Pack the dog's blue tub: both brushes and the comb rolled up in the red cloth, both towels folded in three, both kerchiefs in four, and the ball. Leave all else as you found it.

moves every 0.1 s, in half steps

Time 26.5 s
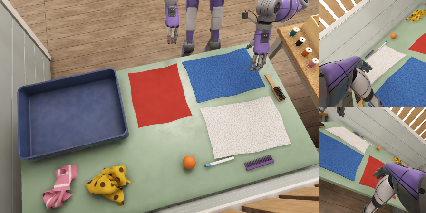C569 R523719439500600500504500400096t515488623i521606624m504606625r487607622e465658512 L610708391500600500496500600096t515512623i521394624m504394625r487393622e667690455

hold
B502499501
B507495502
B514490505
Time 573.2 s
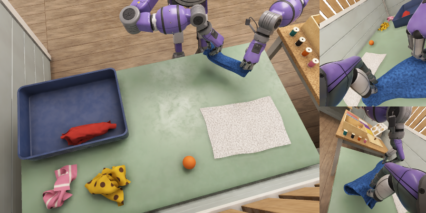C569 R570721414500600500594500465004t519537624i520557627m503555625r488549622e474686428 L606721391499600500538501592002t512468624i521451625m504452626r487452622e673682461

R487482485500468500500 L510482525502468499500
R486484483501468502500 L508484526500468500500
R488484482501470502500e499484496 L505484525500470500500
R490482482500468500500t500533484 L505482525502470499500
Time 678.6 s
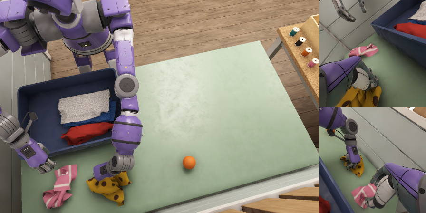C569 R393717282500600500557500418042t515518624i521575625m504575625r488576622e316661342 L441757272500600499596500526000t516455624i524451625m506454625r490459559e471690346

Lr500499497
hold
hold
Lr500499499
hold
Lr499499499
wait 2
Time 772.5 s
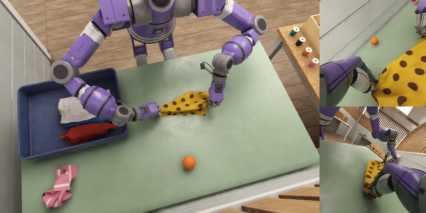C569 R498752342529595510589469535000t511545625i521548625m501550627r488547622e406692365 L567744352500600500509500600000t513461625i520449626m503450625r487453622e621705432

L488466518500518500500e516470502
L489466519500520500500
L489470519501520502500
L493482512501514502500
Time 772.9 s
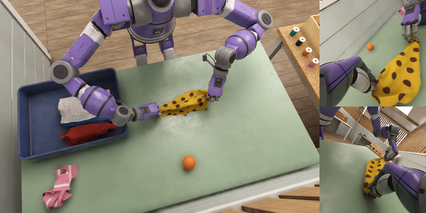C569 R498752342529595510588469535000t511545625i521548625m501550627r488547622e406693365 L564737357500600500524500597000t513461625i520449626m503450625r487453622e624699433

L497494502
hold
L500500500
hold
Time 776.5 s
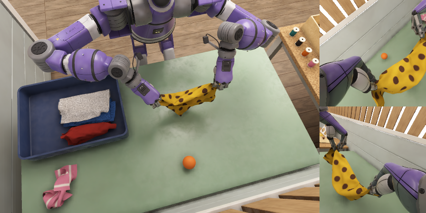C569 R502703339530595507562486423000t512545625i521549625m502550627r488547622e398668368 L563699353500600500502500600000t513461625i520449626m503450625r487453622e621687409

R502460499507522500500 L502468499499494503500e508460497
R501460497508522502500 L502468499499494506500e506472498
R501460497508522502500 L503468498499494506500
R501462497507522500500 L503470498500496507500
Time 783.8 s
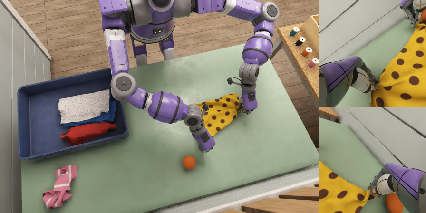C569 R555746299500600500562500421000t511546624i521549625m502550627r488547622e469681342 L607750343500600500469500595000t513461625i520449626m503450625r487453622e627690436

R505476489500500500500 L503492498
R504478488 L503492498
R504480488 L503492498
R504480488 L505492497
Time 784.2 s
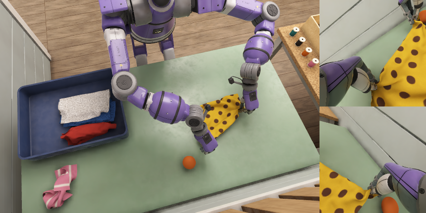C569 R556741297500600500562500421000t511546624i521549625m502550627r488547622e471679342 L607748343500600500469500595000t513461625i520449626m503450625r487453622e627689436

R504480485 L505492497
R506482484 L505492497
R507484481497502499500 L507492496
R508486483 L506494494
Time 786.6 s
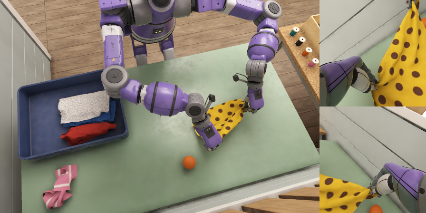C569 R555717297510599494553489416000t512546624i521549625m502550627r488547622e464667340 L608739341500600500471500596000t513461625i520449626m503450625r487453622e628687435

R489464534506504494500 L494486509500502500500
R488464532506504494500 L494486509
R490466531504504495500 L494486509500502500500
R489466534504506495500e481480501 L494486509
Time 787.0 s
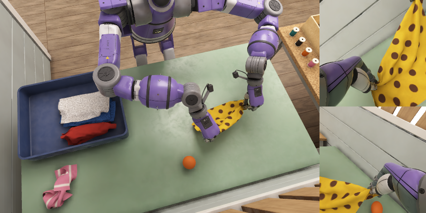C569 R553709304515599496550489414000t512546624i521549625m502550627r488547622e459665340 L607736342500600500473500596000t513461625i520449626m503450625r487453622e629685437

R489466534504506495500e479478502 L494486509500504500500
R487466535504506495500e479482502 L493486512
R489468537504506495500e482482502 L493486512501502502500
R489470537506508494500 L492488510501502502500
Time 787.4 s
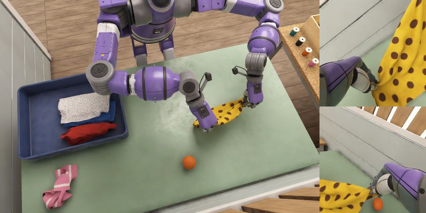C569 R551702312519598498545489411000t512546624i521549625m502550627r488547622e455660340 L606733345500600500475500597000t513461625i520449626m503450625r487453622e629683438

R490468536506508494500 L493486512500502500500
R489472537505506497500 L492488513500504500500
R487472538505506497500 L492488513
R488472539507506496500 L492488513500502500500
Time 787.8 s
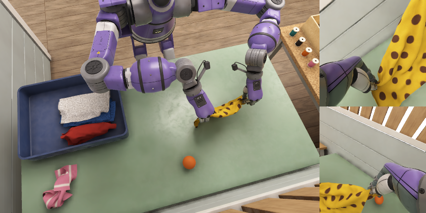C569 R548695320523597500540491409000t512546624i521549625m502550627r488547622e452657341 L604730347500600500477500597000t513461625i520449626m503450625r487453622e629680441

R488474539507506496500 L493488514502504499500
R486474541505506497500 L493488514
R486476541505506497500e489480502 L492488513500504500500
R486478541507506496500e488482503 L493488514500504500500
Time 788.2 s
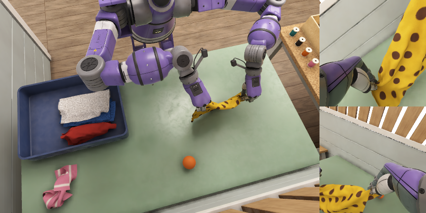C569 R546689329526596503535493407000t512546624i521549625m502550627r488547622e449654342 L602727350500600500479500598000t513461625i520449626m503450625r487453622e630678443

R485480542507506496500e489486505 L491488516500504500500
R485480542507506496500e491488504 L491490516500504500500
R486482541508504497500e495490503 L493490514501504502500
R492488524e497492502 L496492508
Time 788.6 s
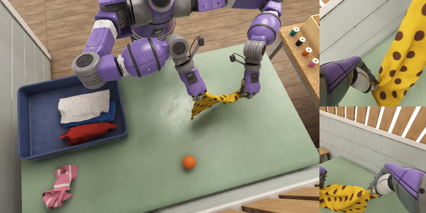C569 R543685338530595506531496405000t512546624i521549625m502550627r488547622e447652342 L601725354500600500482500598000t513461625i520449626m503450625r487453622e630675446

Re501494502
R500500500
hold
hold
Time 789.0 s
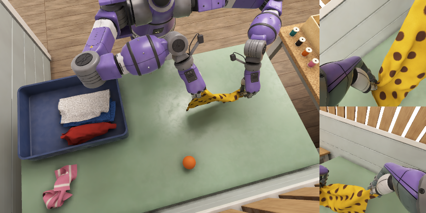C569 R542685339530595507531497405000t512546624i521549625m502550627r488547622e447651343 L600725354500600500482500598000t513461625i520449626m503450625r487453622e630675446

hold
R500500500502502499500
hold
hold
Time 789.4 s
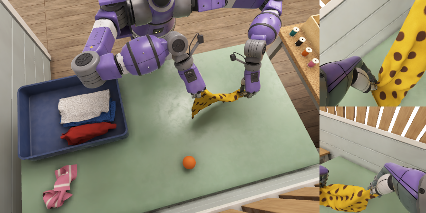C569 R543685339530595507531498405000t512546624i521549625m502550627r488547622e447651343 L600725354500600500482500598000t513461625i520449626m503450625r487453622e630675446

hold
hold
L500500500499500498500
hold
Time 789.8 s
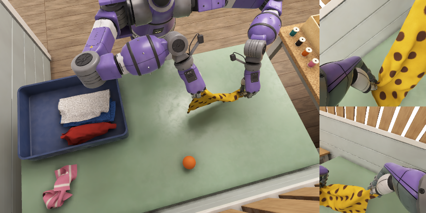C569 R543685339530595507531498405000t512546624i521549625m502550627r488547622e447651343 L600724354500600500482500598000t513461625i520449626m503450625r487453622e630675446

hold
hold
hold
hold
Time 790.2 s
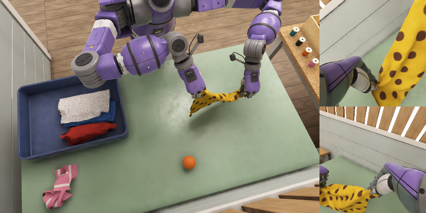C569 R542685339530595507531498405000t512546624i521549625m502550627r488547622e447651343 L600725354501600500482500598000t513461625i520449626m503450625r487453622e630675446

hold
hold
hold
hold
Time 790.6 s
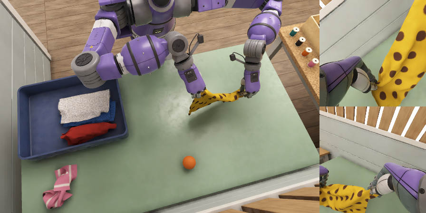C569 R542685339530595507531498405000t512546624i521549625m502550627r488547622e447651343 L600725354501600500482500598000t513461625i520449626m503450625r487453622e630675446

hold
hold
R508500483497500499500 L508498483
R514498467494500499500 L513496465
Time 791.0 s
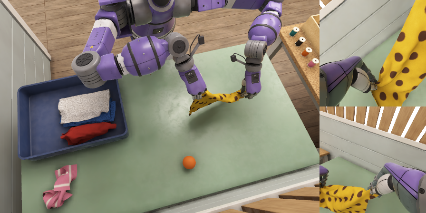C569 R544684337530595506531496405000t512546624i521549625m502550627r488547622e447651342 L602724351501600500482500598000t513461625i520449626m503450625r487453622e630676445

R516498460494500499500 L515496458
R516500460494500499500 L515496458
R516500463494502499500 L516494460
R515500461493502497500 L518494459
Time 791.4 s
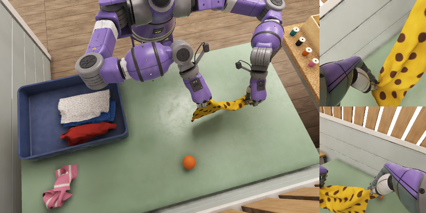C569 R547684328531595502530492405000t512546624i521549625m502550627r488547622e450652342 L605723342500600500482500598000t513461625i520449626m503450625r487453622e629681437

R515500461492500498500e509502499 L517496457
R515500461493500500500e507496500 L515498458
R516498463493500500500 L514498459
R516498463493500500500 L515498461e494508470
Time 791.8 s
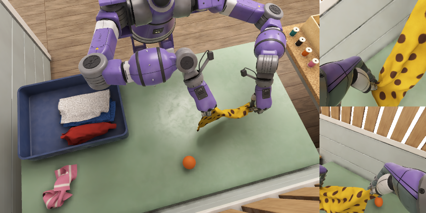C569 R550684319530595497531487406000t512546624i521549625m502550627r488547622e452652342 L608723333500600500483500598000t513461625i520449626m503450625r487453622e628686429

R514500467493500500500 L515498466
R510502472496500501500 L511500471
R511502473494500502500 L510502472
R511500473493500500500 L511500471
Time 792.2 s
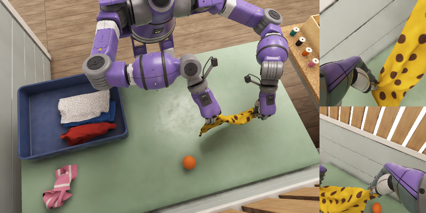C569 R553684313529595493531483407000t512546624i521549625m502550627r488547622e455653341 L611723327500600500483500598000t513461625i520449626m503450625r487453622e626687423

R511502473493500500500 L511500471
R510502472492500503500 L509502470
R511504473492500503500 L510502472
R510504476494500502500 L511502473
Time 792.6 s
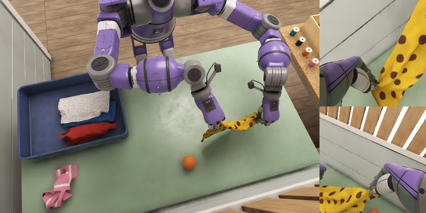C569 R555685307528595488532479408000t512546624i521549625m502550627r488547622e458654341 L613723320500600500482500598000t513461625i520449626m503450625r487453622e624689417

R507512481496498501500 L511508481
R503518491497496499500 L508514490
R499524503500496500500 L503518501
R498526511503496501500e494506499 L500522507
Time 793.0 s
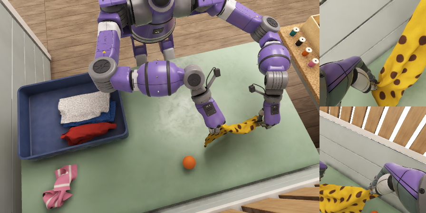C569 R556689305528595488535479409000t512546624i521549625m502550627r488547622e458656341 L614726319501600500482500598000t513461625i520449626m503450625r487453622e623690415

R497528514504498502500 L500524510
R496526512504498502500 L500522510
R495528513504498502500 L500522510
R496528515503498501500 L500520510
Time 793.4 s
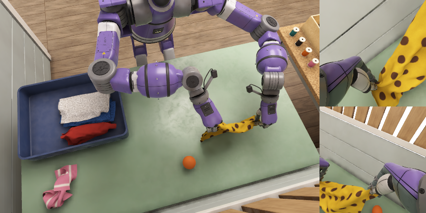C569 R555695308526596491536482409000t512546624i521549625m502550627r488547622e457658340 L614731321501600500482500598000t513461625i520449626m503450625r487453622e623691418

R496530519504496502500 L498522511
R496534522 L498522511
R494536523502498503500 L499522513
R494538523504496502500 L498522516
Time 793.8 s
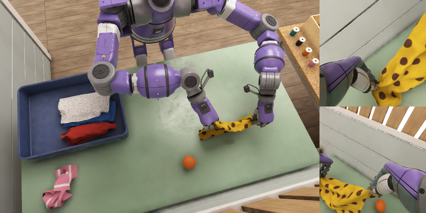C569 R554703314525597494539484409000t511546624i521549625m502550627r488547622e456662340 L614736323500600500482500598000t513461625i520449626m503450625r487453622e624692421

R492536524504496502500e497510499 L498520516
R492534524502498503500 L497518514
R494534526502498503500 L497518514
R495534528503496505500 L497518514
